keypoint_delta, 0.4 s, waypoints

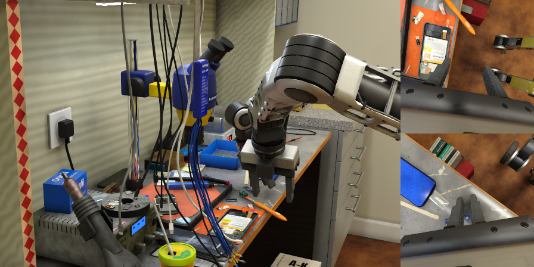R 190 519 1390, 41 89 19, 42 0 -91, 14. L 165 447 1128, 15 93 34, 92 0 -40, 64. Camera 552, 1 27 96, 100 -2 0

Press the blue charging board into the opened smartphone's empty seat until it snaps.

R470490515489507492489506492
